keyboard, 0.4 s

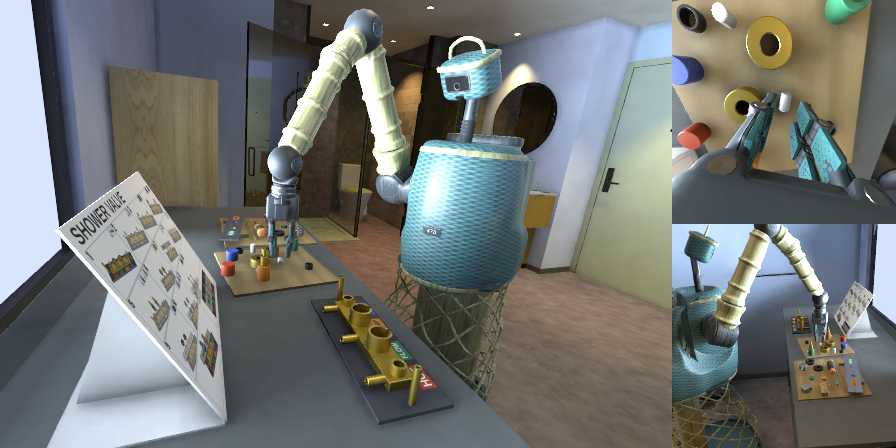R -122 307 862, 0 100 1, 100 0 5, 28. Base. Camera 364, 2 25 97, 100 -9 0

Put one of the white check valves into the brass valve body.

> f4 q7
